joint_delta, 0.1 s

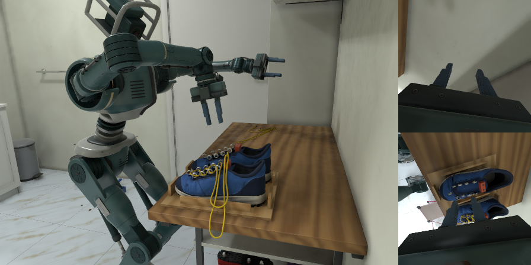R joints 112 30 -101 109 -85 84 -17, 446 -92 201, 22 -5 -97, 97 9 22, 30. L joints 99 87 -95 109 30 -12 -3, 575 395 340, 98 -22 -4, 12 40 91, 56. Torso joints 310. Base. Camera 802 -1015 435, -39 88 -27, 92 40 -3

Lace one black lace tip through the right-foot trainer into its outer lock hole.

L521510471501656365281500 B500500500
